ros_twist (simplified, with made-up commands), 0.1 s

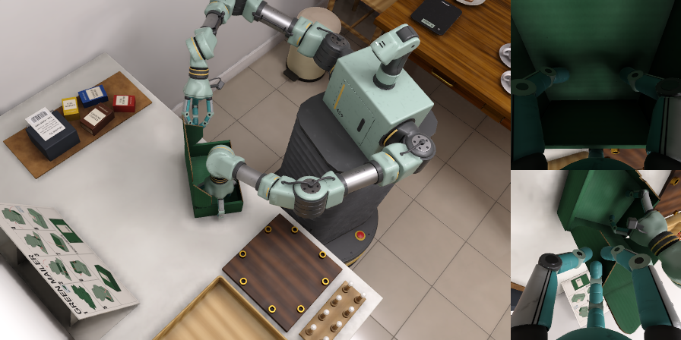R 530 -231 183, 30 51 -81, 26 77 58, 14, tips 0 -14 147, 14 9 147, -12 7 147. L 554 -26 18, 2 6 -100, -98 -18 -3, 77, tips 0 44 146, 39 -25 145, -43 -24 147. Base. Camera 953 569 1489, -33 -38 -86, -86 50 11

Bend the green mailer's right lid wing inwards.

right_twist: {linear: {x: 0.128, y: 0.039, z: -0.023}, angular: {x: -0.27, y: 0.13, z: -0.03}}
right_gripper: {position: 0.015}
right_thumb: {thumb_x: 0.000, thumb_y: 0.000, thumb_z: 0.000}
right_index: {index_x: 0.000, index_y: 0.000, index_z: 0.000}
right_middle: {middle_x: 0.000, middle_y: 0.000, middle_z: 0.000}
left_twist: {linear: {x: 0.000, y: 0.000, z: 0.000}, angular: {x: 0.00, y: 0.00, z: 0.00}}
left_gripper: {position: 0.076}
left_thumb: {thumb_x: 0.000, thumb_y: 0.000, thumb_z: 0.000}
left_index: {index_x: 0.000, index_y: 0.000, index_z: 0.000}
left_middle: {middle_x: 0.000, middle_y: 0.000, middle_z: 0.000}
cmd_vel: {linear: {x: 0.000, y: 0.000}, angular: {z: 0.00}}
